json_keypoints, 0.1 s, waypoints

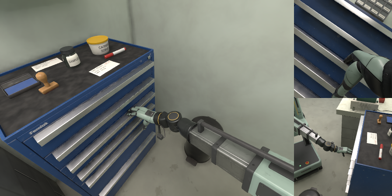R 623 433 687, 35 45 -82, 51 65 57, 96, tips 15 -12 123, 21 106 124, 4 108 125, -13 105 122. Camera 155 404 1268, 74 -6 -67, -13 -99 -6
{"arm": {"points": [581.2, 378.8, 785.0, 594.0, 395.6, 653.4, 652.7, 470.5, 719.7], "thumb": [15.1, -12.1, 123.0], "index": [20.5, 105.7, 124.2], "middle": [3.8, 107.7, 125.1], "ring": [-12.7, 105.0, 121.9]}}

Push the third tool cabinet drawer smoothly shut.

{"arm": {"points": [590.0, 391.4, 781.4, 602.9, 407.9, 652.1, 657.9, 476.9, 709.0], "thumb": [14.9, -12.0, 123.1], "index": [20.9, 96.9, 126.8], "middle": [3.4, 92.0, 127.0], "ring": [-12.7, 104.0, 122.0]}}
